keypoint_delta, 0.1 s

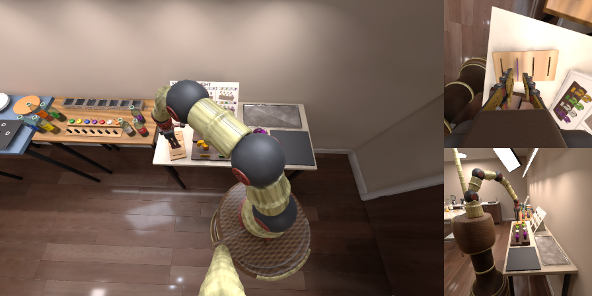R -282 937 493, 0 100 0, -25 -1 97, 22. Camera 1032, 0 90 44, 100 0 0

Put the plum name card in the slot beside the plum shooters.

R499506499
